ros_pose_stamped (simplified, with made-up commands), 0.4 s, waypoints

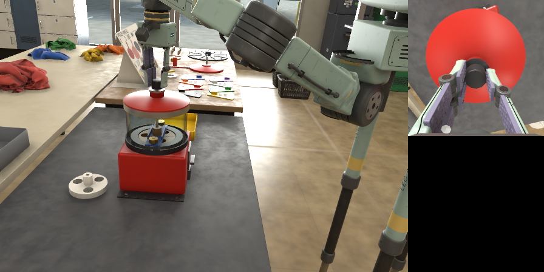R 712 -82 306, 0 0 -100, -94 34 0, 28. Base. Camera 568 794 554, 1 -91 -42, -100 -4 6
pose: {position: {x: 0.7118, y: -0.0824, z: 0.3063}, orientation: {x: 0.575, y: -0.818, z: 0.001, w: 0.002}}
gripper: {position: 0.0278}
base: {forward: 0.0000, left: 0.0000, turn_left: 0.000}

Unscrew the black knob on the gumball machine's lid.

pose: {position: {x: 0.7127, y: -0.0819, z: 0.3063}, orientation: {x: 0.873, y: -0.488, z: 0.002, w: 0.001}}
gripper: {position: 0.0190}
